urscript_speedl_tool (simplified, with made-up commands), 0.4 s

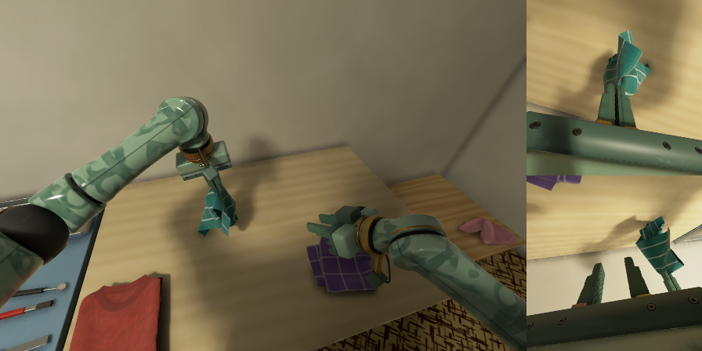R 127 428 313, -49 61 62, -79 -2 -61, 31. L -119 407 410, 14 98 14, -96 17 -23, 2. Base. Head 0 42. Camera 1404, 0 67 74, 100 0 0

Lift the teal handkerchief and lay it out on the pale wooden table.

right: speedl(in_tool([-0.017, 0.057, 0.036, -0.19, -0.54, -0.07]), a=5)
right: rq_move(184)
left: speedl(in_tool([-0.024, -0.039, -0.103, -0.37, -0.12, 0.02]), a=5)
left: rq_move(243)
set_base([0.000, 0.000, 0.000])
set_head([0.00, 0.00])
